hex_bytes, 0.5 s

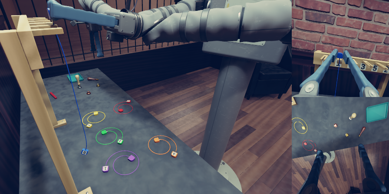R -283 244 930, 0 100 0, -51 0 86, 124. L -182 14 372, -81 -21 -54, -56 0 83, 19. Camera 484, 0 50 86, 100 0 0

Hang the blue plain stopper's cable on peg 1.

80080080080080080000078A80D8BD800800800E4C
